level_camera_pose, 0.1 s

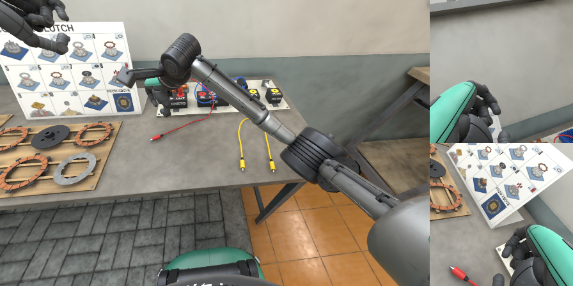R -164 303 375, -12 99 0, -66 -8 74, 14, tips 17 26 106, 18 67 108, 7 44 74, -10 40 66, -21 39 59. L -275 95 352, 45 66 60, 10 63 -77, 14, tips 17 -26 106, 17 -67 108, 7 -43 74, -10 -40 66, -21 -39 59. Base. Head -6 42. Camera 405, 1 77 63, 100 -2 0
R459576344488599500434492574014t500500500i500500500m500500500r500500500l500500500 L431524338545566560510563423014t500500500i500500500m500500500r500500500l500500500 B500500500 E500500

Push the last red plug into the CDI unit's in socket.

R459577341478597490437494577015l501500500 Li500499500
